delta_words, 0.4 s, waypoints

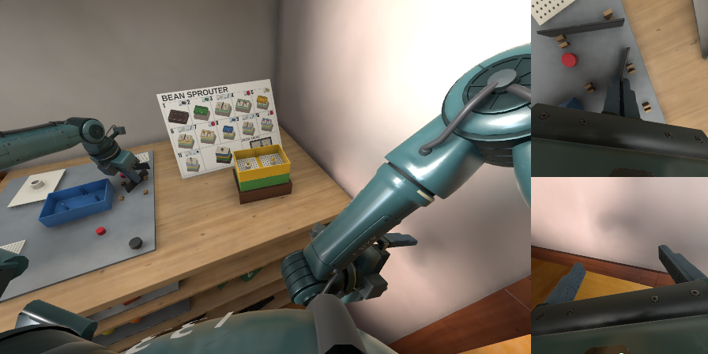R 249 394 184, 91 33 25, 24 -91 33, 110. L -429 453 498, 7 97 23, 97 -1 -25, 3. Base. Camera 487, 0 67 74, 100 0 0

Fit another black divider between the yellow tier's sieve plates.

L up 4 close 3 B500500500
